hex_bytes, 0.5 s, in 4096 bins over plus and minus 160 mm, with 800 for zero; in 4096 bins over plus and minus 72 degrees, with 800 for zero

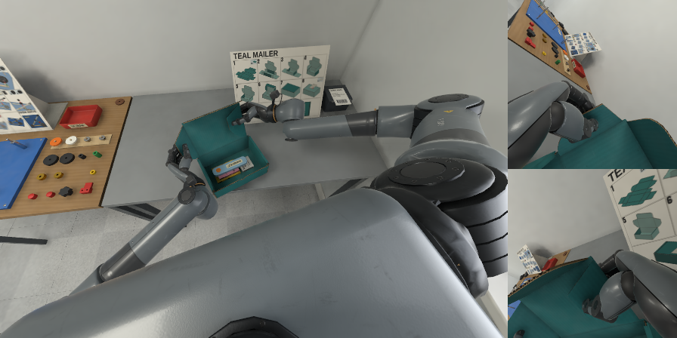R -75 487 459, -88 30 -37, -30 25 92, 15, tips 16 30 123, 25 62 125, 6 62 124, -14 62 121. L -234 480 330, 9 -1 100, 99 -15 -9, 0, tips 18 -50 120, 25 -64 124, 6 -63 123, -14 -61 120. Base. Head -20 63. Camera 1459, 0 89 45, 100 0 0

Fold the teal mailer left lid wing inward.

800800800800800800D978008008008008008008008008008008008008029487FB73E7D87D2F7E7DE90F87B80E71D84280078581C7FF79E812800800800800800
